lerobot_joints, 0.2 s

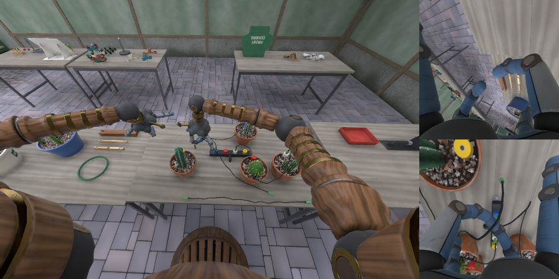R joints 14 72 -88 88 72 -92 118, 662 81 199, -1 0 -100, 72 -70 0, 0, tips 0 -7 165, 129 0 171, -3 5 166, -115 0 177. L joints 70 90 -103 125 46 -69 97, 698 376 299, 57 13 -81, -69 -48 -55, 25, tips 0 22 163, 144 0 159, 0 -23 163, -140 0 163. Torso joints 449. Base. Camera 114 6 889, 63 2 -77, 3 -100 0
{"right_j1.pos": 14.2, "right_j2.pos": 71.6, "right_j3.pos": -87.8, "right_j4.pos": 88.2, "right_j5.pos": 71.7, "right_j6.pos": -91.7, "right_j7.pos": 117.6, "right_grip.pos": 0, "right_thumb_x.pos": 0.0, "right_thumb_y.pos": -7.5, "right_thumb_z.pos": 165.3, "right_index_x.pos": 128.7, "right_index_y.pos": 0.2, "right_index_z.pos": 171.3, "right_middle_x.pos": -3.5, "right_middle_y.pos": 5.5, "right_middle_z.pos": 165.7, "right_ring_x.pos": -115.2, "right_ring_y.pos": 0.0, "right_ring_z.pos": 176.8, "left_j1.pos": 70.3, "left_j2.pos": 89.6, "left_j3.pos": -103.3, "left_j4.pos": 125.0, "left_j5.pos": 46.3, "left_j6.pos": -68.7, "left_j7.pos": 96.6, "left_grip.pos": 13, "left_thumb_x.pos": 0.0, "left_thumb_y.pos": 22.3, "left_thumb_z.pos": 162.8, "left_index_x.pos": 144.0, "left_index_y.pos": 0.0, "left_index_z.pos": 159.5, "left_middle_x.pos": -0.5, "left_middle_y.pos": -22.8, "left_middle_z.pos": 163.2, "left_ring_x.pos": -140.0, "left_ring_y.pos": -0.2, "left_ring_z.pos": 162.7, "t1.pos": 449.4, "forward.pos": 0.0, "left.pos": 0.0, "turn_left.pos": 0.0}

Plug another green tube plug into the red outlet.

{"right_j1.pos": 11.4, "right_j2.pos": 70.8, "right_j3.pos": -87.6, "right_j4.pos": 82.4, "right_j5.pos": 70.5, "right_j6.pos": -89.4, "right_j7.pos": 114.3, "right_grip.pos": 0, "right_thumb_x.pos": 0.0, "right_thumb_y.pos": 3.7, "right_thumb_z.pos": 156.1, "right_index_x.pos": 129.4, "right_index_y.pos": 0.2, "right_index_z.pos": 170.5, "right_middle_x.pos": 0.5, "right_middle_y.pos": -10.5, "right_middle_z.pos": 153.7, "right_ring_x.pos": -116.0, "right_ring_y.pos": 0.0, "right_ring_z.pos": 176.7, "left_j1.pos": 70.3, "left_j2.pos": 89.6, "left_j3.pos": -103.3, "left_j4.pos": 125.0, "left_j5.pos": 46.3, "left_j6.pos": -68.6, "left_j7.pos": 96.6, "left_grip.pos": 13, "left_thumb_x.pos": 0.0, "left_thumb_y.pos": 22.2, "left_thumb_z.pos": 162.9, "left_index_x.pos": 146.3, "left_index_y.pos": 0.0, "left_index_z.pos": 157.2, "left_middle_x.pos": -0.2, "left_middle_y.pos": -23.2, "left_middle_z.pos": 163.3, "left_ring_x.pos": -144.8, "left_ring_y.pos": -0.2, "left_ring_z.pos": 157.9, "t1.pos": 449.4, "forward.pos": 0.0, "left.pos": 0.0, "turn_left.pos": 0.0}
